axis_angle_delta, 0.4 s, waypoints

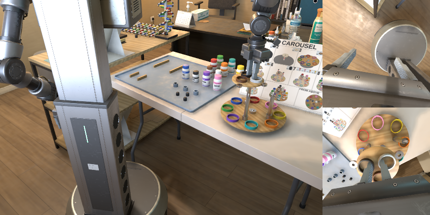R 120 -627 915, 0 0 -100, -82 -57 0, 22. L 95 248 584, 8 -3 -100, -13 -99 2, 110. Base. Camera -934 -457 1373, 84 17 -51, 18 -98 -3

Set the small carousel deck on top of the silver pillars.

right position: -1.9 -3.4 -1.1; rotation: -0.19 0.31 0.93 1.2; gripper: 1.2
left position: 0.0 0.0 0.0; rotation: 0.79 -0.55 0.26 0.5
base: 0.0 0.0 0.0
